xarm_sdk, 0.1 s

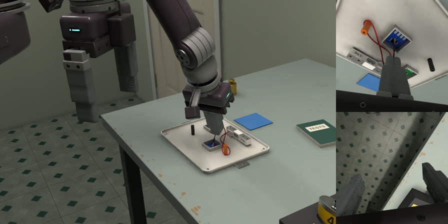R 413 36 265, 0 0 -100, 0 100 0, 94. L 433 394 42, 5 34 -94, -99 14 0, 0. Camera 739 -406 486, -43 80 -42, 90 43 -9
right.set_servo_cartesian([412.7, 35.9, 265.0, -179.9, -0.1, -180.0])
right.set_gripper_position(850)
left.set_servo_cartesian([433.4, 394.2, 42.0, -180.0, 20.1, -97.9])
left.set_gripper_position(0)

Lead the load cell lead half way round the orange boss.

right.set_servo_cartesian([412.3, 36.0, 265.1, -179.9, 0.0, -180.0])
left.set_servo_cartesian([433.2, 394.5, 42.2, -179.9, 20.1, -97.9])
